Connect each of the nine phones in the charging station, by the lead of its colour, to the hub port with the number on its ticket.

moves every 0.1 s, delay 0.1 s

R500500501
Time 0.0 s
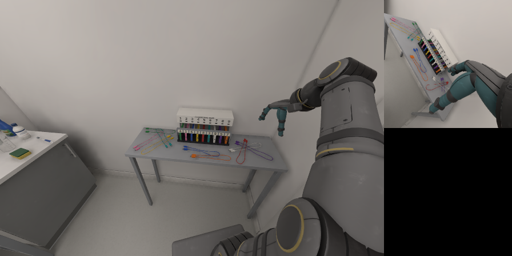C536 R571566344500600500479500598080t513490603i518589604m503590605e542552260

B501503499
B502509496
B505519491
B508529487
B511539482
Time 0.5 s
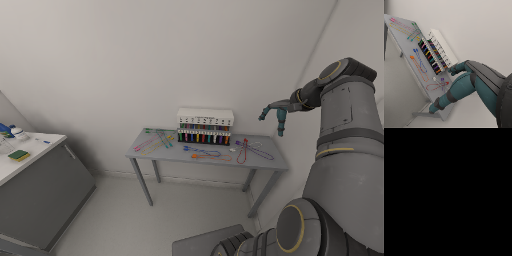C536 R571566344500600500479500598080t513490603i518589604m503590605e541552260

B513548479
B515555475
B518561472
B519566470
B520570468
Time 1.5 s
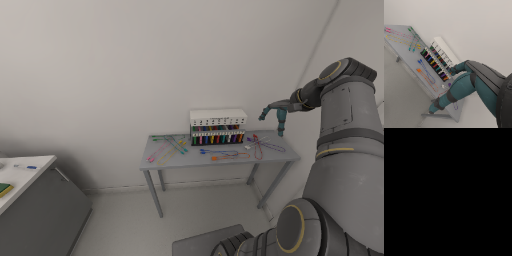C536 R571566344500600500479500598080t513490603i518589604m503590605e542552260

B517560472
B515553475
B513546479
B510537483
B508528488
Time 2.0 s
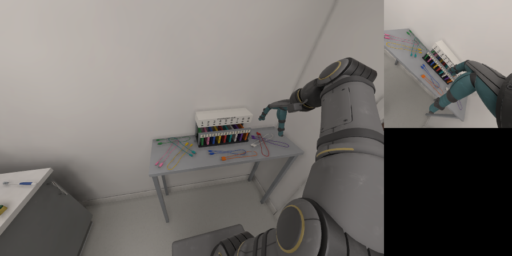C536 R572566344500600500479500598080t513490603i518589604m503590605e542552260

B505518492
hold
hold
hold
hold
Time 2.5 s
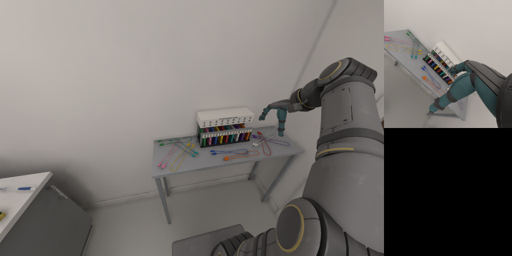C536 R571566344500600500479500598080t513490603i518589604m503590605e541552260

hold
hold
R500505501e500505500
R500513501e500513500
R500523501e500521499
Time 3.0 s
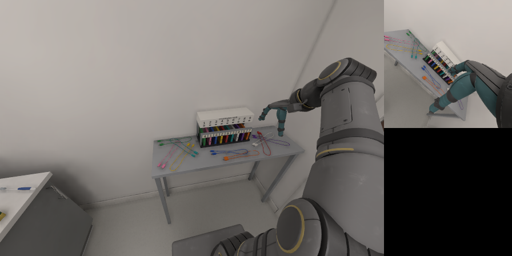C536 R571566344500600500479500598080t513490603i518589604m503590605e542552260

R500528501e500525498
R500530501e501526497
R500527501e500526499
R500520501e500525503
hold
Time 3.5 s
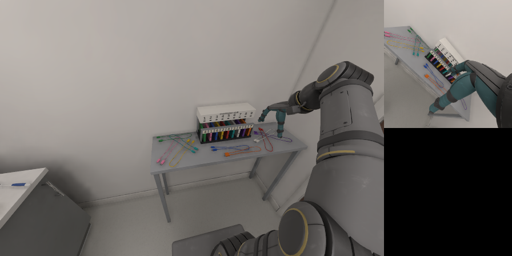C536 R571567344500600500479500598080t513490603i518589604m503590605e542552259

hold
hold
hold
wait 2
Rm500498500
Ri498500500m500483498
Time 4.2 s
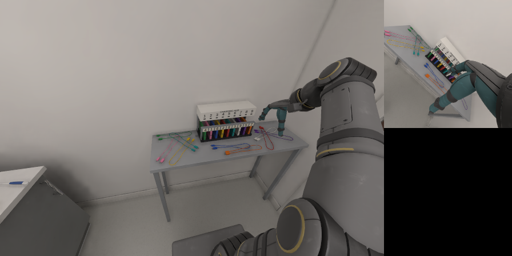C536 R571566344500600500479500598080t513490603i518589604m503589605e542552260

Ri496500500m500460486
Ri495500500m501452466
Rm502464461
Rm502484470
hold
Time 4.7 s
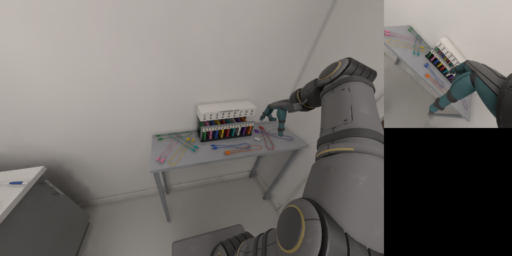C536 R571566344500600500479500598060t513490603i513587604m505537567e542552260

Rm500499495
Rt500501500i500499500
R499504504500499500500t500506501i500494500
R496510510501497499500t500509499i500488493
R491521520502494497500t500513495i500489491
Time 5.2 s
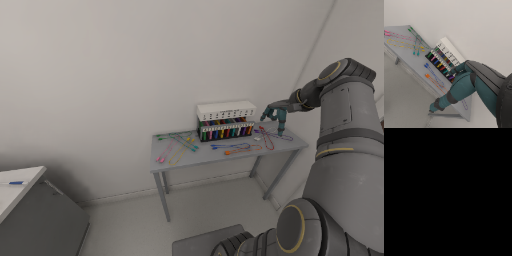C536 R571567345500600500478500598051t513494604i513580605m505536563e542552260

R486532529503491496500t500514488i500489486
R482543538503488495500t500511488i501491491
R479550544504486494500t500510491i501490495
R478553547504485494500t501510496i501490499
R478554547505485493500t501510498i501488500
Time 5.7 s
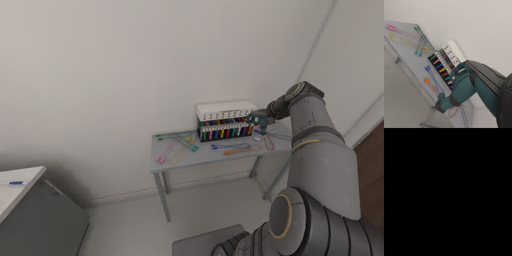C536 R563585361507600506461497592024t513512591i514563592m505536563e540552266

R478554547505485494500t501511499i501488500
R478554547505485493500t501509500i501489500
R478554548505485494500i501495500
R479555548505485493500t501505500i501496500
R479555548505485494500t500506500
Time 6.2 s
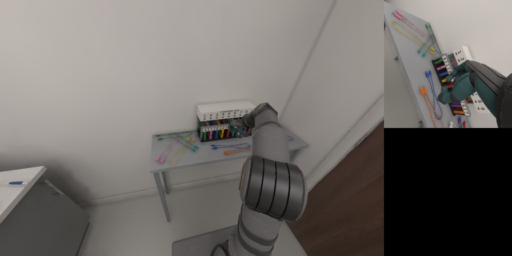C536 R554609382515598515441497580006t515525591i515551592m505536562e533554285

R478555547505485494500t500499498i501494497m500500499
R478554547505485494500t500496500i500499500m500501500
R478554547505484493500t500501500
R479552545505485494500m500500501
R481548542505486495500t500504500
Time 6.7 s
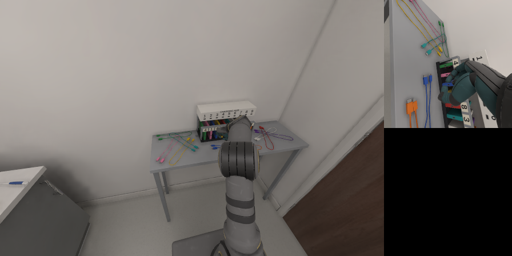C536 R545633402520595525423499564003t515527591i516549592m505537562e530566306

R485539534504489496500t500502499i500498499
R489528525503492497500t500501500i500501500
R493516515502495498500t500502500i500501500
Ri500501500
hold
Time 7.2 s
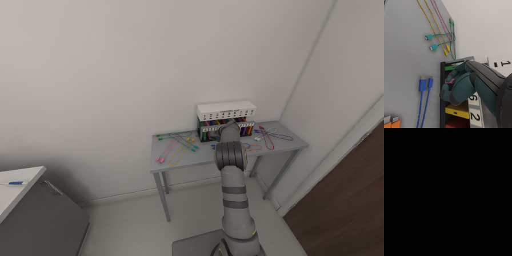C536 R540645413521593531416500555001t515529591i516549592m505536563e530575316

hold
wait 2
R503507501
R506515502
R509524502
R510526503e504513510
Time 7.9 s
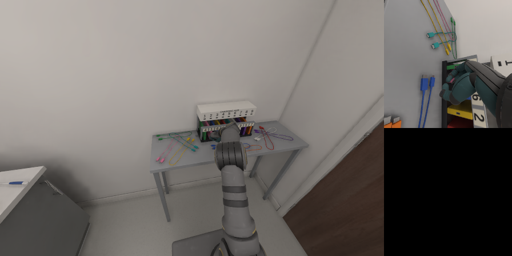C536 R542649413521593531416500555000t515530591i516549592m505536563e532577318

R510527503e504514510
R509525503e504514509
R506521502e505511507
R504517502e503508504
R500510500e501504503
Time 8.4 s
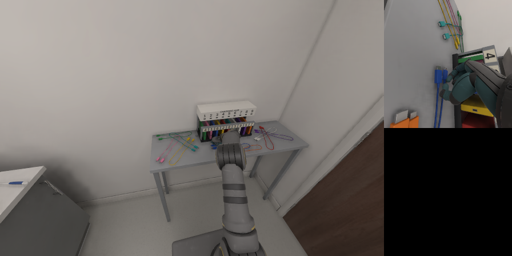C536 R545659415520593531417500555000t515530591i516549591m505536563e533582321

R498507496
R494506490
R490506483i499501502
R486506480i499502503
R485503479
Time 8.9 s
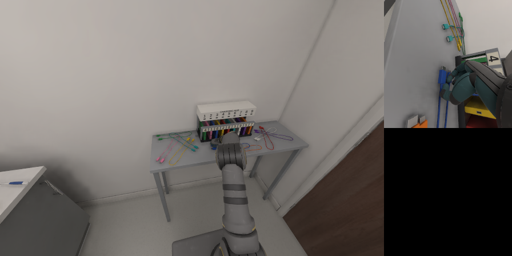C536 R542661410520593531416500555000t515530591i515549591m505536563e532579319

R488498483
R491494487
R496491499
R501490511
R505493522i500500499
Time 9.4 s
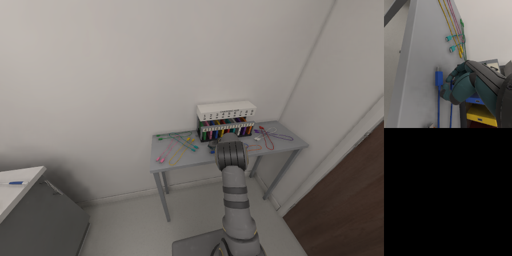C536 R539659407521593531416500555000t515530591i515549592m505536563e531575316

R507496529
R508499532
R507501531
R505505522
R504508513
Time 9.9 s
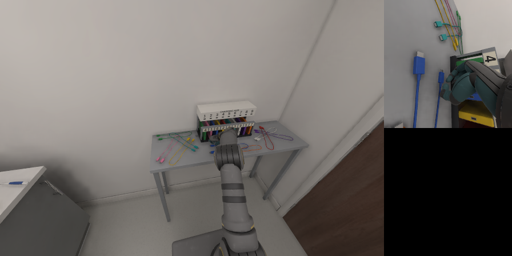C536 R542658419521593531416500555000t515530591i515549591m505536563e533586323

R502509505
R500507501
R497503495
R494498491
R495492492
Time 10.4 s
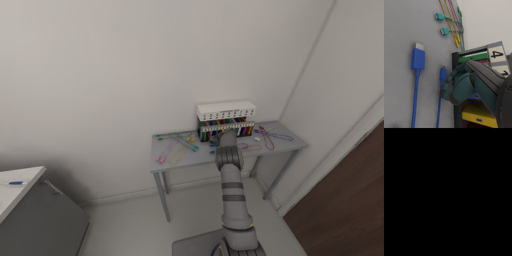C536 R541661419520593531416500555000t515530591i515549591m505536563e533586324

R498488496
R500491499
hold
R500499500
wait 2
R501496499500501501500t500494500i499506500
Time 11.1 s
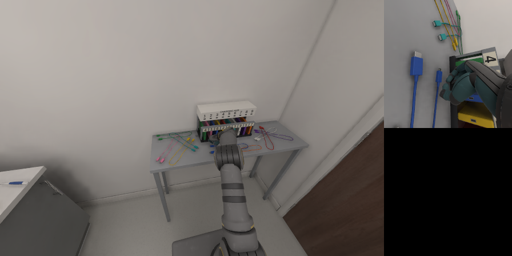C536 R540658418521593531416500555000t515530591i515549591m505536563e532584322

R502492496499502502500t500493500i499507500
R505488487496508507500
R509486479493514513500e499484489
R512487476489520519500e502485490
R513489480487524523500
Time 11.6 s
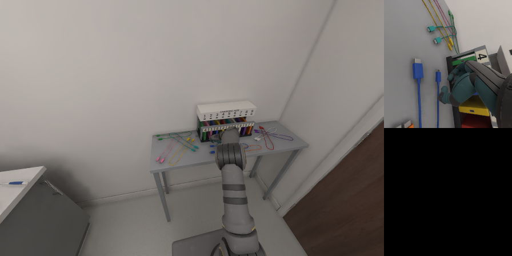C536 R543653412512597522426494567010t515523591i514556591m505536563e532579319

R512490490485527526500
R511491499485528527500
R508490508485528527500
R508491512485528527500
R507491514485527527500
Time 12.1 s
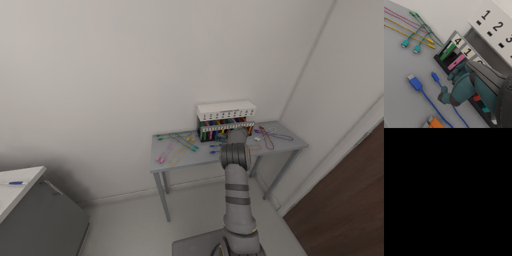C536 R546649411477597502463490592010t515523591i514556592m505536563e537581320

R508492512486526527500
R507494508488522523500
R505495504491516517500
R502497502495509509500
R501498501498504504500
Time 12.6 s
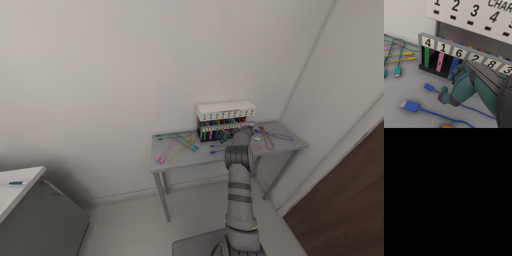C536 R547646414448585497494500600010t515523591i514556592m505536563e541585323

hold
hold
hold
R495505500
R489510500
R482517500
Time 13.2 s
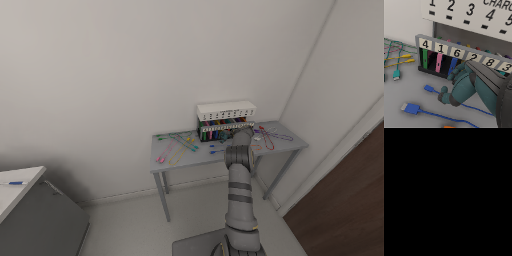C536 R547647414447585498496500600010t515523591i514556592m505536563e541586323

R479521501
R478523501
R480523501
R486520500e491506504
R492517500500501500500
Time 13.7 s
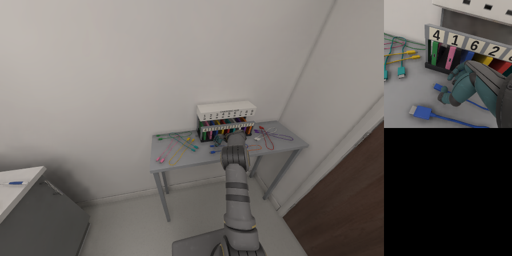C536 R538656414447585498496500600010t515523591i514556592m505536563e537587324

R498514500
R500511500
R500507500
R500505500
hold
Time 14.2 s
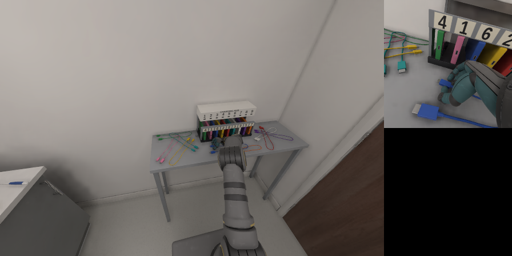C536 R537662414447585498496500600010t515523591i514556591m505536563e536589325

hold
Rt499503500i500498500
Rt499505500i500496500
hold
Ri500496500
Ri500496500
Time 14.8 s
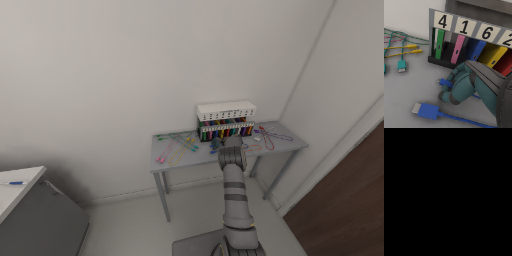C536 R537662415447585498496500600004t515527590i515552591m505536563e537589325

Ri500496500
Rt499496500i500496500
Rt499500499i500499499m500500499
Rt500504498i501496498m500500498
Rt501509496i502493496m500500497
Rt501509496i502492496
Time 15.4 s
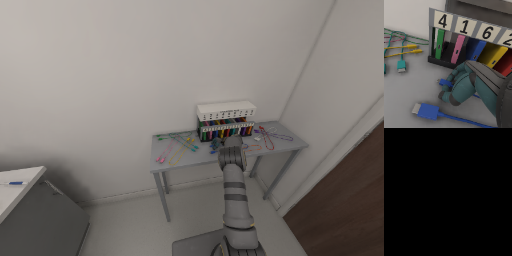C536 R537662415447585498496500600003t515527589i516550590m505536561e537589325

R500497500t500510496i501491496m500500497
R500492500m500500497
R501486500t500508497i500492497
R503481500t501505498i501495498m500500497
R504479500t501503499i501496498
